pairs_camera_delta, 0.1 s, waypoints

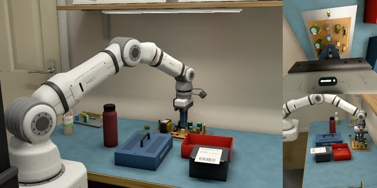R 186 133 1526, 2 97 24, -46 23 -86, 14. Base. Camera 546, -2 -97 -24

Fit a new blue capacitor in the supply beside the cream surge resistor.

position x=+0 y=+1 z=+0 grip=-14
